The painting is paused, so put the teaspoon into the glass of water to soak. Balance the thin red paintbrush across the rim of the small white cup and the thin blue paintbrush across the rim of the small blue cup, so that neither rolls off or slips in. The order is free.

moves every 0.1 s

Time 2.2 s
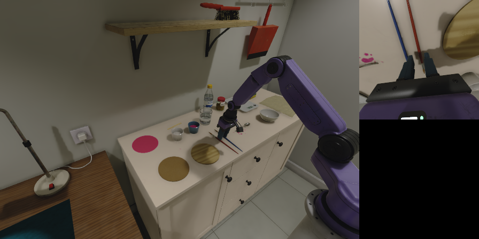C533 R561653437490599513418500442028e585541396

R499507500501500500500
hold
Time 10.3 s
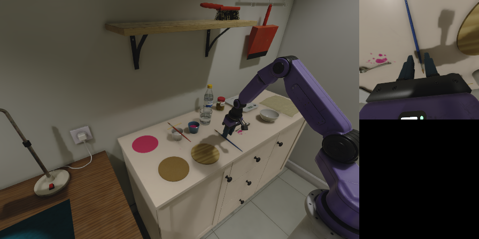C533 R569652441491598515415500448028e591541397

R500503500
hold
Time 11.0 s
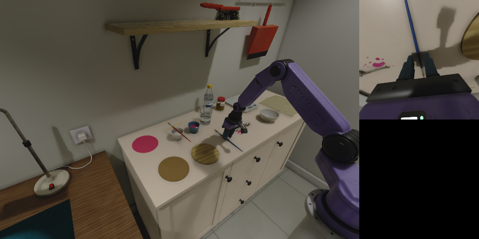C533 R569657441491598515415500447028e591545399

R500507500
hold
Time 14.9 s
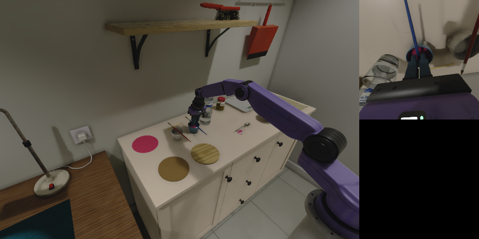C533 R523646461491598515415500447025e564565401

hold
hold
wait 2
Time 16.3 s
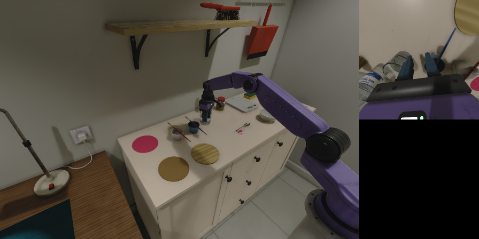C533 R542639461505599509449510415032e571558402

R533504502498484493500
R533504502498484493500
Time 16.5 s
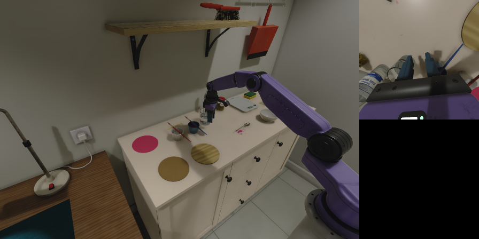C533 R550640462509599509461512409032e574557403

R532504502498483493500
R532503502499483493500
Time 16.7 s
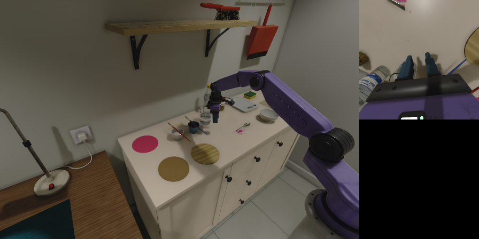C533 R557640462513599509474512404032e577556403

R532503502499484492500
R533503503499484492500
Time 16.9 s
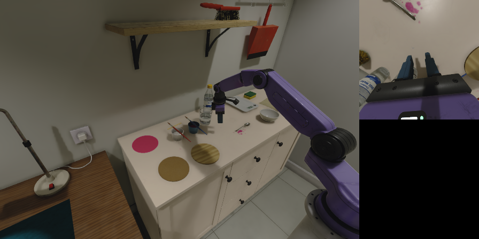C533 R562641463517598510483513402032e580554403

R533503503498484493500
R533503503498484493500
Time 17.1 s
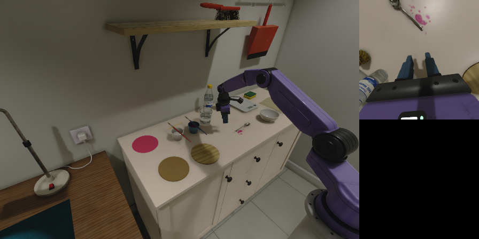C533 R571642463522597511499512401032e583553404

R532504502498484493500
R532503502499484493500
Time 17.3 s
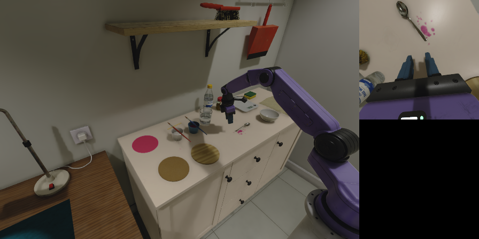C533 R577643464525596512509510401032e586552404

R532503503499484493500
R531504503498484493500e516500500
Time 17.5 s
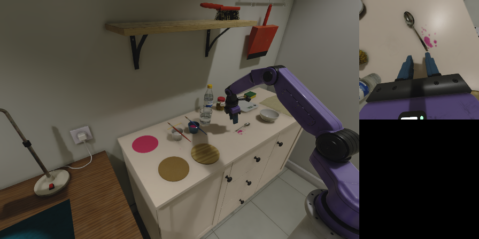C533 R585643465529594516525508404032e589551404

R530506503498484493500
R527508502498484493500
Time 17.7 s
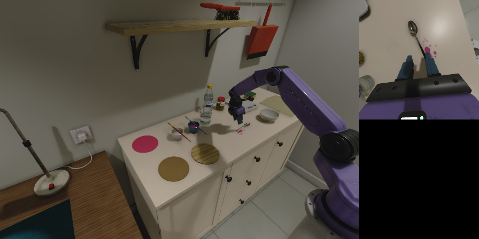C533 R591644465531593517534506406032e593551405

R520511502499485493500
R514514502499487494500
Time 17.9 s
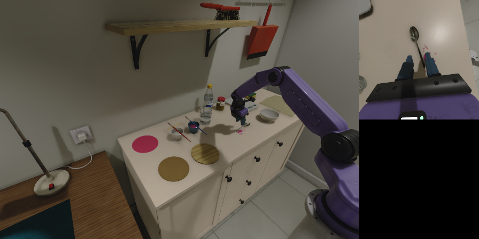C533 R596648466534592521548502412032e594552405

R507514501499491496500
R503512501500495498500
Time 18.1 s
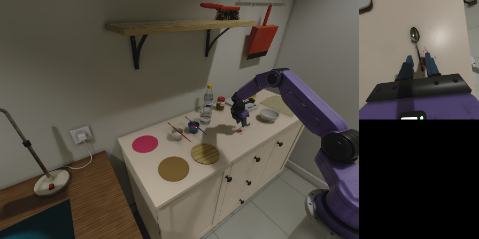C533 R597651466535591522553500415032e595554406

R500508500500498499500
hold
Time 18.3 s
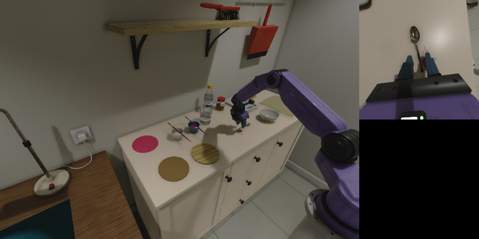C533 R597652466536591523554500416032e594555406

hold
hold
R500506501500498500500
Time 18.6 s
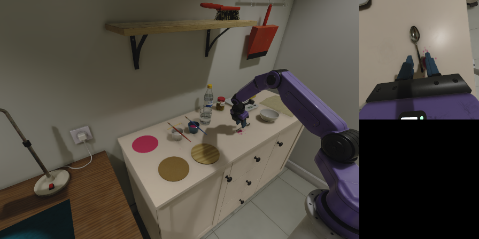C533 R597652466536591523554500416032e594555406

R500513501500495500500
R501515500
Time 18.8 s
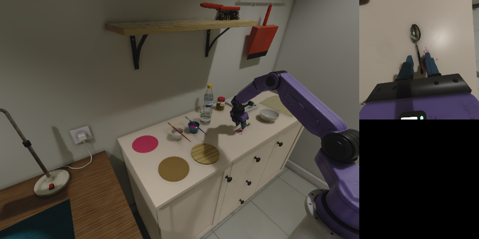C533 R597656466535591524557500418032e594557407

R500513500
R500508501
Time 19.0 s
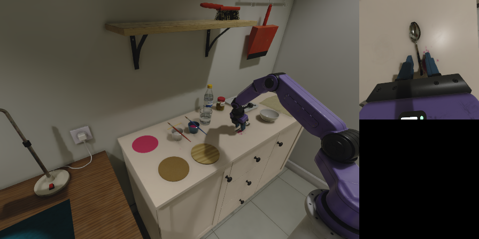C533 R597658466535591524557500418032e594559407

hold
R500500500
R500500500500500500474
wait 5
